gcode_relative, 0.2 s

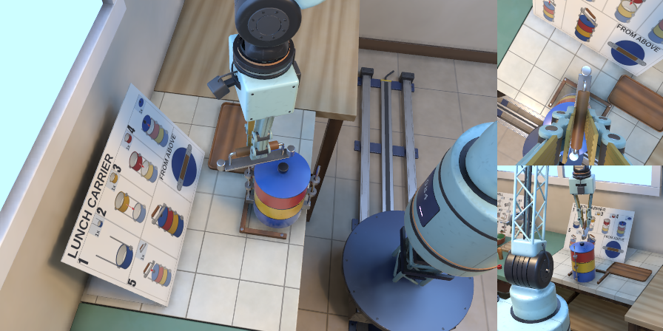R 587 100 1136, 1 0 -100, 38 -92 0, 16. Camera 542 559 1836, 7 -50 -86, -99 -15 1

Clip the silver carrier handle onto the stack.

G91 G1 X-23.6 Y-4.4 Z-0.3 A-0.1 B0.1 C-8.1 S7.6
